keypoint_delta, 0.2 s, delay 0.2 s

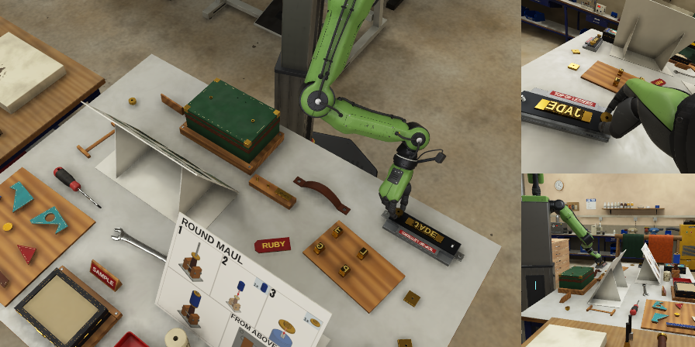R 375 1283 787, 20 96 -19, -71 1 -71, 9, tips 17 31 124, 16 64 125, 6 45 62, -10 43 56. Base. Camera 2150, -1 81 58, 100 1 0

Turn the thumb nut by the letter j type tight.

R518503523462495444464494479t501525490i504474489m500500500r500500500 B500500500
